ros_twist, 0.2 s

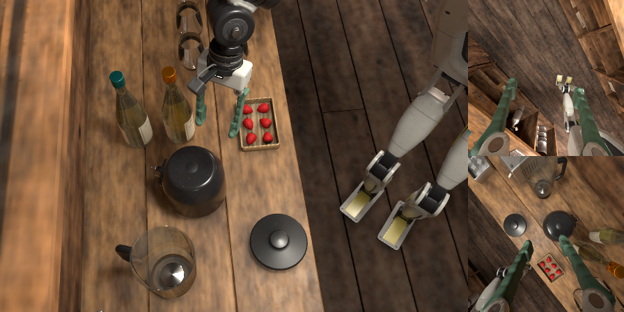R 619 -412 335, 29 10 -95, 27 -96 -1, 60. L 470 441 433, 0 0 -100, 0 -100 0, 124. Camera 983 -73 1204, -34 -27 -90, -63 78 0

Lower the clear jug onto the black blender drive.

right_twist: {linear: {x: 0.206, y: 0.102, z: -0.031}, angular: {x: 0.12, y: -0.50, z: 0.39}}
right_gripper: {position: 0.060}
left_twist: {linear: {x: 0.000, y: 0.000, z: 0.000}, angular: {x: 0.00, y: 0.00, z: 0.00}}
left_gripper: {position: 0.124}
